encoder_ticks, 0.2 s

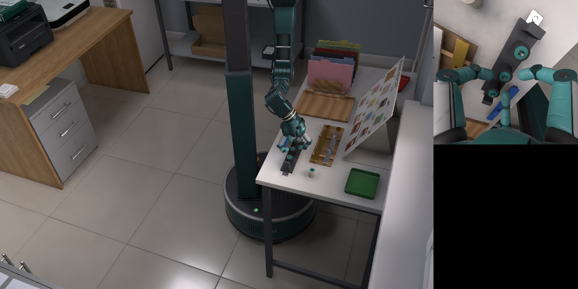R joints 100 2 108 40 -98 111, 91 -323 812, 0 0 -100, -93 36 0, 46, tips 0 -31 137, 27 16 136, -27 16 137. Torso joints 695. Base. Camera -30 -1585 1986, -11 74 -67, 99 5 -11
3191,2066,3276,2499,930,3306,46,0,-31,137,27,16,136,-27,16,137,695,0,0,2048

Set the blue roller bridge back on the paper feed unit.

3207,2023,3365,2508,884,3326,47,0,-31,137,27,16,136,-27,16,137,695,0,0,2048
